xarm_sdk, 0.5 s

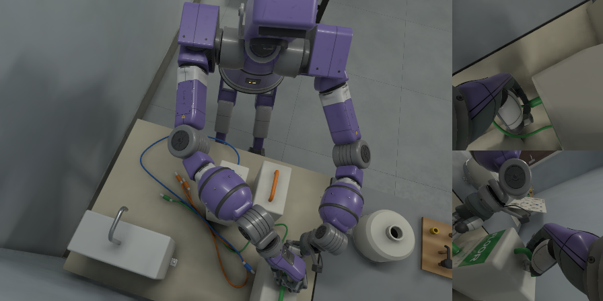R 698 135 993, 56 3 -83, 18 97 15, 15, tips 13 37 122, 20 67 124, 6 66 125, -10 40 64. L 596 144 824, 0 -84 -54, -8 -53 84, 0, tips 17 -38 106, 19 -54 108, 7 -44 66, -10 -41 58. Base. Camera 718 -67 1840, -41 0 -91, -12 99 5
right.set_servo_cartesian([698.4, 134.6, 992.9, 169.5, 32.8, 163.8])
right.set_gripper_position(132)
right.move_thumb(13.0, 36.5, 121.8)
right.move_index(20.1, 66.7, 124.4)
right.move_middle(6.3, 66.3, 125.0)
right.move_ring(-10.2, 40.5, 64.2)
left.set_servo_cartesian([596.4, 143.7, 824.3, 122.5, -4.1, -2.5])
left.set_gripper_position(0)
left.move_thumb(16.9, -37.7, 105.9)
left.move_index(18.8, -54.0, 108.0)
left.move_middle(6.5, -43.5, 65.6)
left.move_ring(-10.2, -41.0, 58.2)
base.move(0.0, 0.0, 0.0)

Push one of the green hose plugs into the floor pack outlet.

right.set_servo_cartesian([698.1, 134.8, 990.8, 169.8, 32.3, 164.0])
right.set_gripper_position(218)
right.move_thumb(15.2, 27.3, 124.5)
right.move_index(23.1, 66.9, 125.2)
right.move_middle(6.4, 66.2, 125.0)
right.move_ring(-10.2, 40.6, 63.6)
left.set_servo_cartesian([600.9, 143.0, 823.5, 122.5, -4.0, -2.4])
left.set_gripper_position(5)
left.move_thumb(19.9, -55.8, 94.1)
left.move_index(22.8, -36.0, 95.2)
left.move_middle(6.5, -44.5, 65.5)
left.move_ring(-10.2, -41.8, 58.6)
base.move(0.0, -0.1, 0.0)
